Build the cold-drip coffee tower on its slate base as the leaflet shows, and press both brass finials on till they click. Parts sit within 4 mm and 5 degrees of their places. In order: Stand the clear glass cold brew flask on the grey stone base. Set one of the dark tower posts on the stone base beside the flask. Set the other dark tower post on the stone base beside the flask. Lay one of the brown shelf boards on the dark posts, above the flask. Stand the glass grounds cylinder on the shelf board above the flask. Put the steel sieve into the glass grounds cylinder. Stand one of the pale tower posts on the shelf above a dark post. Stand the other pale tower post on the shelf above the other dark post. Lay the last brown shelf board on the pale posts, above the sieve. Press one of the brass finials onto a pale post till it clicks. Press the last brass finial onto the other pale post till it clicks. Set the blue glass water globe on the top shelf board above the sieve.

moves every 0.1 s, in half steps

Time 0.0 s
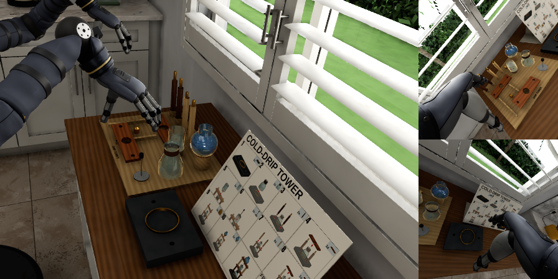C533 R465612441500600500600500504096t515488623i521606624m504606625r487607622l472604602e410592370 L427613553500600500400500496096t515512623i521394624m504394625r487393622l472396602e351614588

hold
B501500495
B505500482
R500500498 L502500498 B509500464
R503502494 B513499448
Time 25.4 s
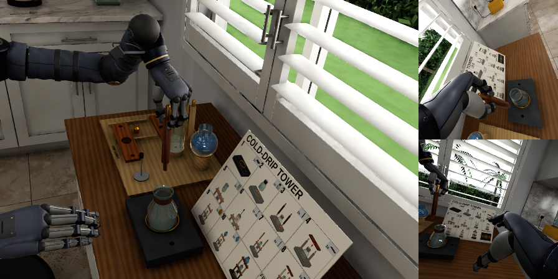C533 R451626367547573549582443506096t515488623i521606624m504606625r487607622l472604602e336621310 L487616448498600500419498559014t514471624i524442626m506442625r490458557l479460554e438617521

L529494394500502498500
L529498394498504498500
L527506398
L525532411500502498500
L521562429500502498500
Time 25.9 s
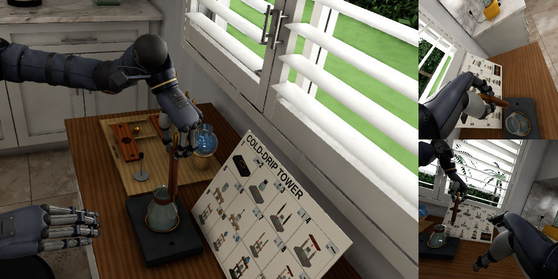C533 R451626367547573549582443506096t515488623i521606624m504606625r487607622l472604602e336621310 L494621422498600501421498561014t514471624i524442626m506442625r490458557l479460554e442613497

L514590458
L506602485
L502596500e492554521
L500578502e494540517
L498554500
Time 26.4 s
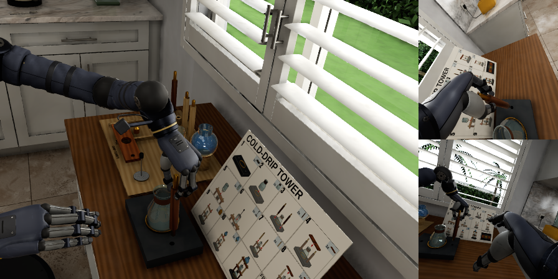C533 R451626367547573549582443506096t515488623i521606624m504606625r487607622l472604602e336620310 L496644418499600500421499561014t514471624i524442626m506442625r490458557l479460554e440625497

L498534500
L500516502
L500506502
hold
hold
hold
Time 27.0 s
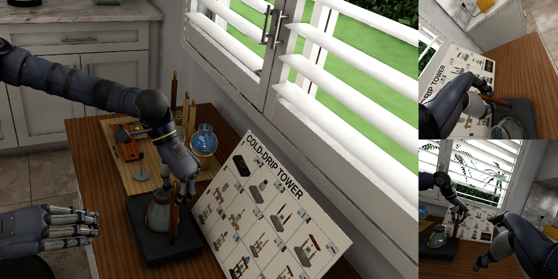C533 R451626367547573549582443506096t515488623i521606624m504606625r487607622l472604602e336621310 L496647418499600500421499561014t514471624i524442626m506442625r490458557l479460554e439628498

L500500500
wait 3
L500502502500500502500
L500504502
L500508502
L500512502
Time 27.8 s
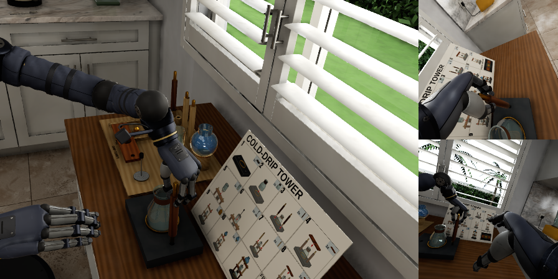C533 R451626367547573549582443506096t515488623i521606624m504606625r487607622l472604602e336620310 L496649418498600500421498561014t514471624i524442626m506442625r490458557l479460554e439628498

L500516502
L500516500
L500510500
hold
hold
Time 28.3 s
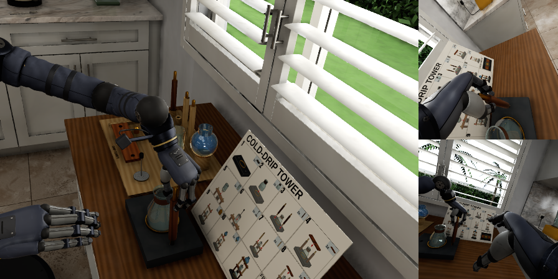C533 R451626367547573549582443506096t515488623i521606624m504606625r487607622l472604602e336620310 L496652418498600500421498561014t514471624i524442626m506442625r490458557l479460554e439630498

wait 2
L498512500
L498524500
L500528500
L500522500
L500512500
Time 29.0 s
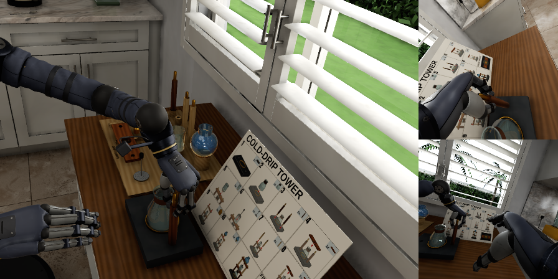C533 R451626367547573549582443506096t515488623i521606624m504606625r487607622l472604602e336620310 L496657418498600500421498561014t514471624i524442626m506442625r490458557l479460554e438633499

hold
hold
Lt501492499i499504499m500503499l500501501
Lt501500500i500501500m500501500l500500501
Lt500501500i500499500m500499500l500499500
L498502500t500503500i500497500m500497500l500499499
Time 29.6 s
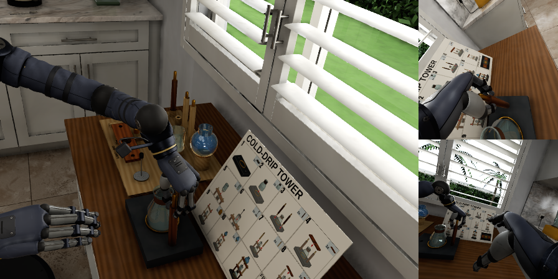C533 R451626367547573549582443506096t515488623i521606624m504606625r487607622l472604602e336620310 L496657418498600500421498561018t515474625i524441626m506440625r490458556l478460554e438633499

Lt500503500i500496500m500496500
Lt500507500i500488500m500490500r500501502l500500501
Lt500507500i500487500m500488500
Lt500504500r500501506l500500502
Lr500501504
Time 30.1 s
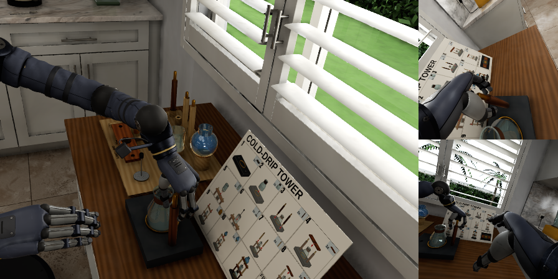C533 R451626367547573549582443506096t515488623i521606624m504606625r487607622l472604602e336621310 L496657418498600500421498561039t514481625i524427626m506427625r490460561l478460556e438633499

Lt501499500l500500502
Lr500500502
Ll500500502
Lr500500502
Lr500500503l501501502
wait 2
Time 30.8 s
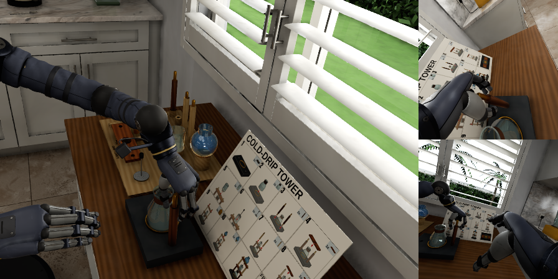C533 R451626367547573549582443506096t515488623i521606624m504606625r487607622l472604602e336620310 L496657418498600500421498561038t515480625i524426626m506426625r491460566l479461559e438633499

L500488502t500507500i500493500m500493500
L501476506t500508500m500492500
L502462522
L505454542500498500500
L508454572500492500500
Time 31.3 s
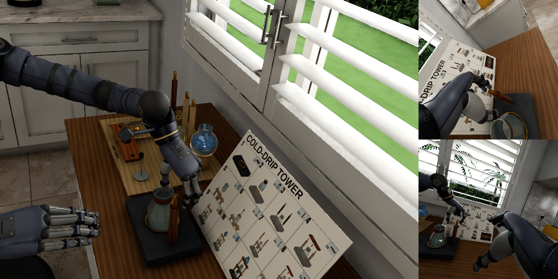C533 R451626367547573549582443506096t515488623i521606624m504606625r487607622l472604602e336620310 L496649425498600500420498560053t515487625i524420626m506419625r491460566l479461559e439630502

L510462593500488500500
L512474607500486500500e491490581
L512484611500486502500
L512488613500484502500
L510490614500482500500
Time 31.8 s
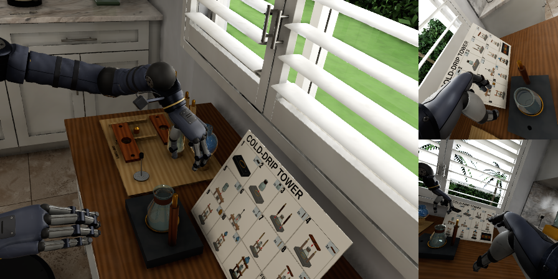C533 R451626367547573549582443506096t515488623i521606624m504606625r487607622l472604602e336621310 L500643453498600500413498548054t515487625i524419626m506419625r491460566l479461559e436628521

L510490614500480500500
L510490612500478500500
L508492612502478500500
L506492612502478500500
L502490612500478500500
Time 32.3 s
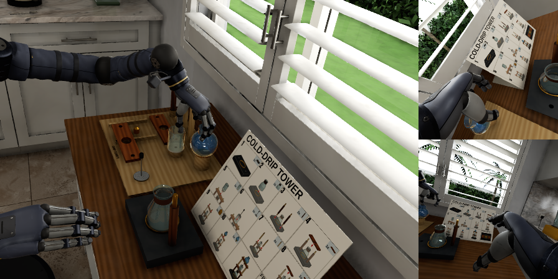C533 R451626367547573549582443506096t515488623i521606624m504606625r487607622l472604602e336621310 L502641484499600500405499530054t515487625i524419626m506419625r491460566l479461559e428628540

L498490613500476500500
L494490615502476500500e458482561
L492490614502476500500e456478559
L490490612500476500500
L488492612500476500500
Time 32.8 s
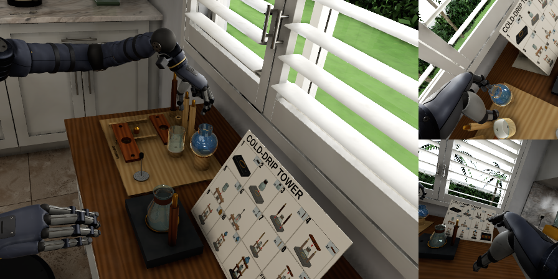C533 R451626367547573549582443506096t515488623i521606624m504606625r487607622l472604602e336620310 L500638514499600499400499508054t515487625i524419626m506419625r491460566l479461559e417623556

L484490612500476500500
L480490611500476500500
L476490611502476500500
L474490609502476500500
L472490610502478500500
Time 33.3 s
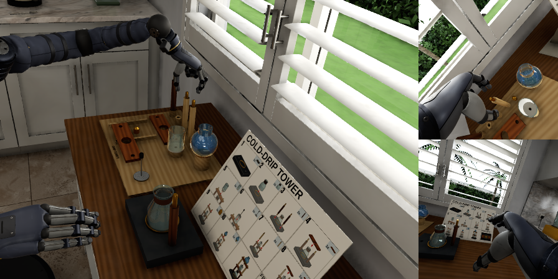C533 R451626367547573549582443506096t515488623i521606624m504606625r487607622l472604602e336620310 L494636544500600500401499486054t515487625i524419626m506419625r491460566l479461559e402617569

L469490608500480500500
L467492608500480500500
L467492608500480500500
L467492608500482500500
L467494608500484500500
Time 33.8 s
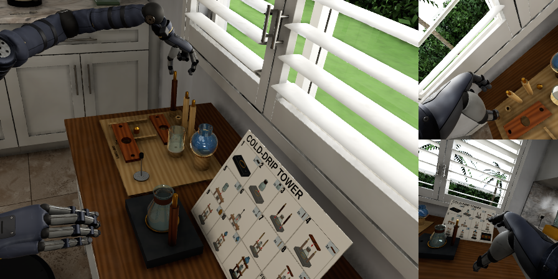C533 R451626367547573549582443506096t515488623i521606624m504606625r487607622l472604602e336620310 L486634573500600499405500469054t515487625i524419626m506419625r491460566l479461559e387604576

L469500604502486500500e457468511
L472504594502490500500
L479512567500494500500
L486518542
L494514521
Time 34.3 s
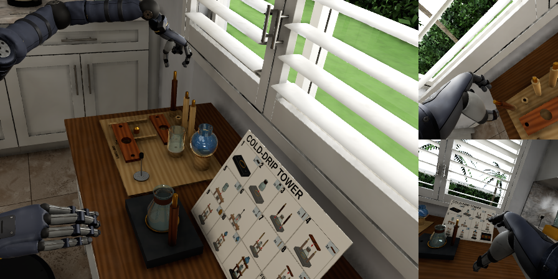C533 R451626367547573549582443506096t515488623i521606624m504606625r487607622l472604602e336621310 L480636592500600499407500463054t515487625i524419626m506419625r491460566l479461559e379598578

L497506508
hold
L500502500
hold
hold
hold
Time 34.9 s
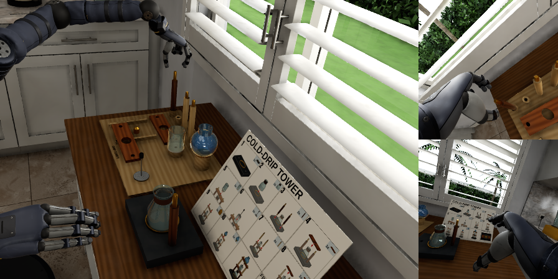C533 R451626367547573549582443506096t515488623i521606624m504606625r487607622l472604602e336621310 L480637592500600500407500463054t515487625i524419626m506419625r491460566l479461559e378598578

L498528500t500494500i500505500m500504500
L498554500t500493500m500505500
L500562500i500506500m500505500
L500556500t500495500i500507500m500505500
L500548500t500495500i500507500m500505500
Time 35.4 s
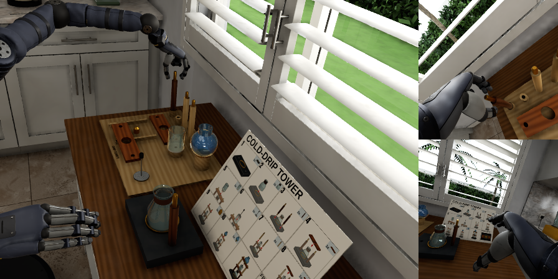C533 R451626367547573549582443506096t515488623i521606624m504606625r487607622l472604602e336621310 L480650592500600500407500463038t515480625i524428626m506426625r491460566l479461559e378597578

L500540500i500507500m500505500
L500530500t500495500i500507500m500505500
L500520500t500495500i500507500m500505500
Lt500494500i500507500m500505500
Lt500494500i500507500m500505500
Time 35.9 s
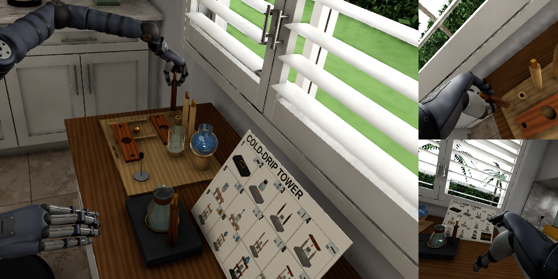C533 R451626367547573549582443506096t515488623i521606624m504606625r487607622l472604602e336621310 L480656593500600500407500463021t515472625i524439626m506434625r491460566l479461559e378598578

Lt500494499i500508499m500505500
Lt500499499i500502499m500505500
L500500500m500505500
Li499501499m500505500
Lm500506500
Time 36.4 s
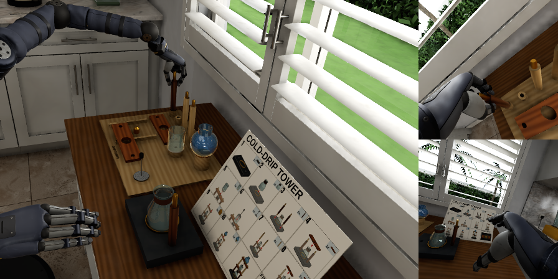C533 R451626367547573549582443506096t515488623i521606624m504606625r487607622l472604602e336621310 L480656593500600500407500463017t515473624i524441626m506440626r491460566l479461559e378598578

Lt500494499i499504499m500502499
Lt501488497i499506498m500502497r500500497l500500497
Lt501487497m500502498
Lt501488497i499506498m500504498r500500497l501500497
Lm499505498r500500497l501499498
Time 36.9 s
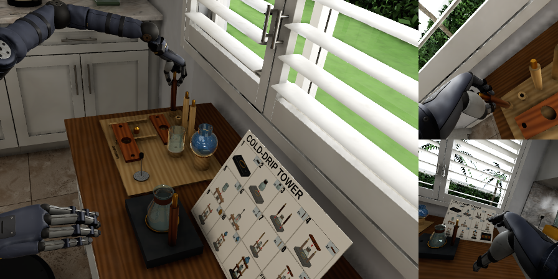C533 R451626367547573549582443506096t515488623i521606624m504606625r487607622l472604602e336621310 L480656592500600500407500463015t515471624i524441625m507440625r491460563l479460556e378598578

L500490500l501499498
L500480500r499500497l500500498
L498462500t501488497m500505498r499500497l500500498
L498450500i498507498l500500498
L500448500t501487497m500506498r500499498l500499498
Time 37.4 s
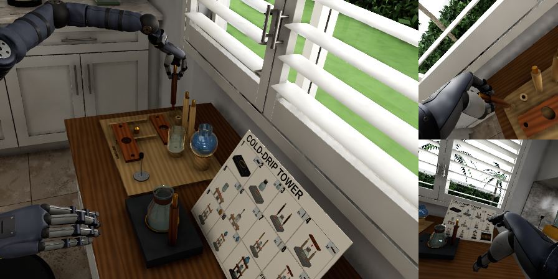C533 R451626367547573549582443506096t515488623i521606624m504606625r487607622l472604602e336621310 L480648593500600500407500463015t514470624i524441626m506440625r490460559l479460553e377597578

L500458500t502486496i498508497r500499498l500499498
L500476500t502485496m500507497
Lr500499499l500499499
Lr500498499
hold
Ll501501502
hold
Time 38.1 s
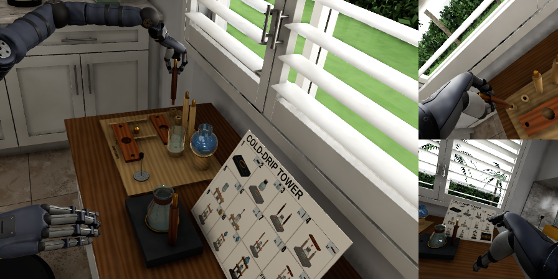C533 R451626367547573549582443506096t515488623i521606624m504606625r487607622l472604602e336621310 L480643593500600500407500463014t514470624i524442625m506441625r490458556l478458551e378597578

hold
Ll501501502
hold
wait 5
L497486486
L493474471
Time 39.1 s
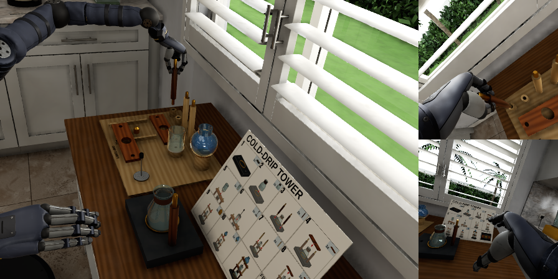C533 R451626367547573549582443506096t515488623i521606624m504606625r487607622l472604602e336621310 L480643592500600500407500463014t514470624i524442625m506441625r490458556l479460554e377597578

L484468445502506500500
L478472424500512500500
L474478406500516500500
L473484398500518500500
L472486394500522500500
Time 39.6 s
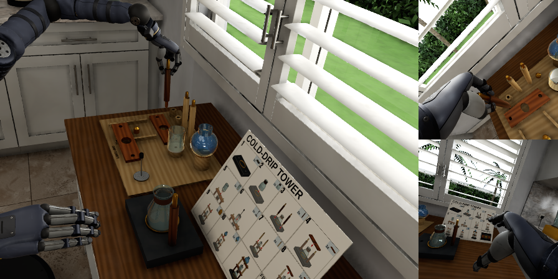C533 R451626367547573549582443506096t515488623i521606624m504606625r487607622l472604602e336621310 L474636571500600501404500473014t514470624i524442625m506441625r490458556l479460554e371592579

L474488394498524500500
L474488394498524500500
L476490394498526500500
L480490393498528500500
L486488393500530500500
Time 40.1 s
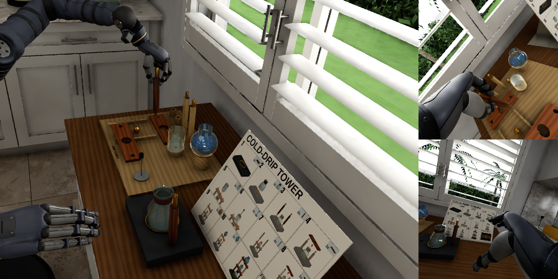C533 R451626367547573549582443506096t515488623i521606624m504606625r487607622l472604602e336621310 L468633543501600500400501496014t514470624i524442625m506441625r490458556l479460554e372592579

L490488392500530502500
L494490392498530502500
L500490391498530500500
L504490391500530500500
L508488392500528500500e604582459
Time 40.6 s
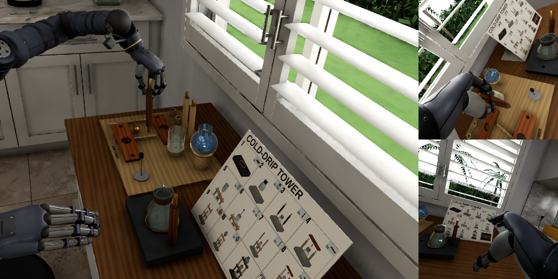C533 R451626367547573549582443506096t515488623i521606624m504606625r487607622l472604602e336621310 L467631514500600500403500524014t514470624i524442625m506441625r490458556l479460554e390608575

L512488392500528500500
L518488391500528500500
L521492393498526500500
L523490393498526500500
L525492395500524500500
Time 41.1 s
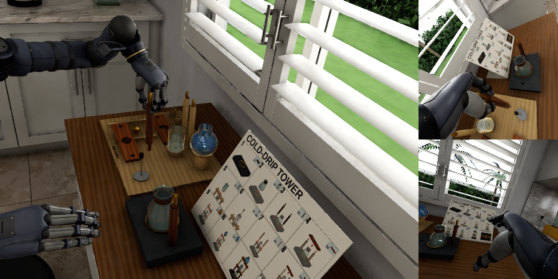C533 R451626367547573549582443506096t515488623i521606624m504606625r487607622l472604602e336620310 L471628485500600500412500547014t514470624i524442625m506441625r490458556l479460554e417622556

L527502395500522498500
L525516397500518498500
L522538407500514500500
L518558424500510500500
L513570450
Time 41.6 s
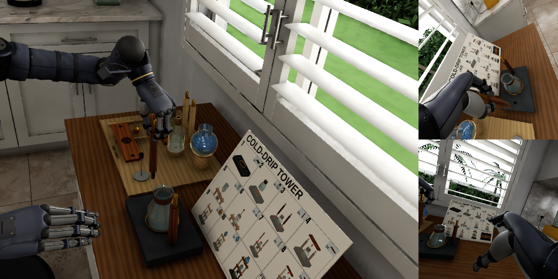C533 R451626367547573549582443506096t515488623i521606624m504606625r487607622l472604602e336620310 L478635459500600501420500560014t514470624i524442625m506441625r490458556l479460554e430628537

L505568473498502498500
L501550490
L500532496
L500516500500500500500
L500508500
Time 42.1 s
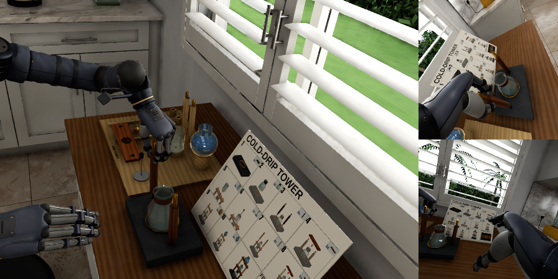C533 R451626367547573549582443506096t515488623i521606624m504606625r487607622l472604602e336620310 L478647455500600500421500561014t514470624i524442625m506441625r490458556l479460554e428634536

hold
hold
hold
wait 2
L500502502
L502508502
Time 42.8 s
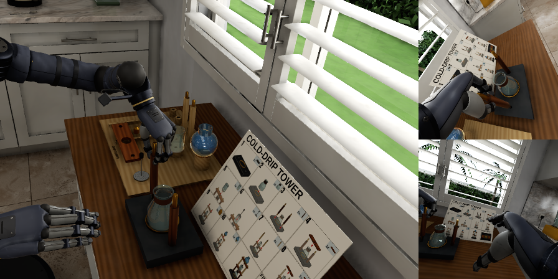C533 R451626367547573549582443506096t515488623i521606624m504606625r487607622l472604602e336621310 L479648456500600500421500561014t514470624i524442625m506441625r490458556l479460554e428634536

L502512502
L500512502
L498514500
L498516500
L500512500
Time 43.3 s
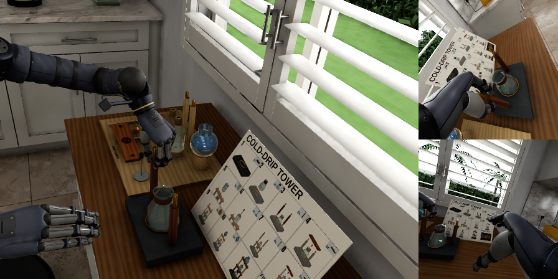C533 R451626367547573549582443506096t515488623i521606624m504606625r487607622l472604602e336621310 L479652456500600500421500561014t514470624i524442625m506441625r490458556l479460554e427636537

hold
hold
hold
L498510500
L498524500
L500528500
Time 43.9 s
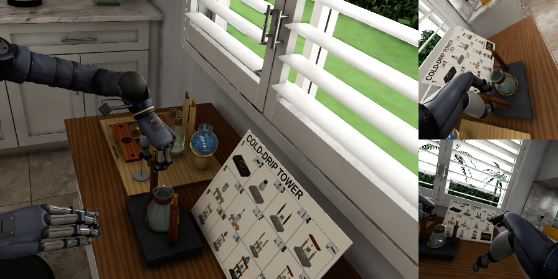C533 R451626367547573549582443506096t515488623i521606624m504606625r487607622l472604602e336620310 L479656456500600500421500561014t514470624i524442625m506441625r490458556l479460554e426637537

L500522500e496502504
L500512500
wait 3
Lt501492499i499504499m500503499l500501501
Lt500501500i500501500m500501500l500500501
Lt500501500i500498500m500498500l500499500
Lt500502500i500497500m500497500l500499499
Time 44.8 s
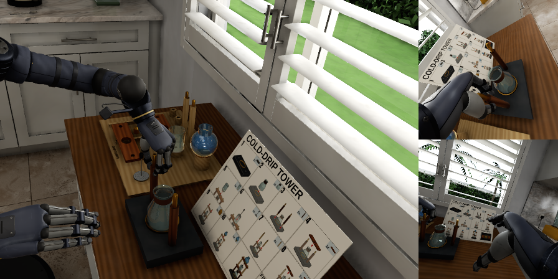C533 R451626367547573549582443506096t515488623i521606624m504606625r487607622l472604602e336621310 L479657456500600500421500561017t514473625i524441626m506440625r490458556l478460554e426637538

Lt500503500i500496500m500496500
Lt500507500i500490500m500491500r500501502l501500501
Lt501508500i500488500m500489500r500501504l500500502
Lt501505500l500500503
Lt501501500r500501506
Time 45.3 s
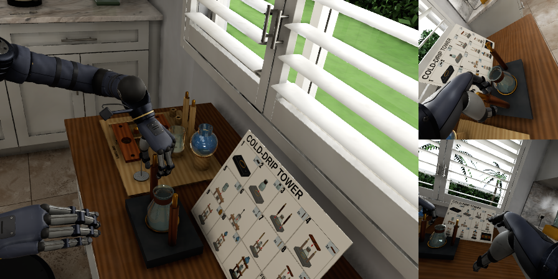C533 R451626367547573549582443506096t515488623i521606624m504606625r487607622l472604602e336621310 L479658456500600500421500561038t515480625i524428626m506428625r490459560l478460556e426637538

Ll500500502
Lr500501505
Lr500500502
Lr500500502l501501502
hold
hold
